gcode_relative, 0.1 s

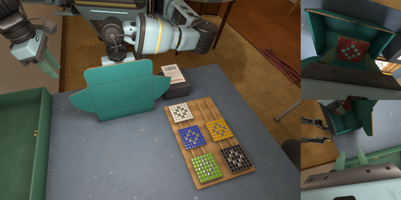R 583 -72 1031, -4 20 -98, 95 30 2, 35. L 517 120 911, 19 9 -98, -37 93 1, 81. Base. Camera 938 259 1404, -59 -5 -81, -10 99 2

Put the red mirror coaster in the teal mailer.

T2 G91 G1 X1.0 Y-1.9 Z-0.3 A0.0 B0.0 C0.0 S75.5
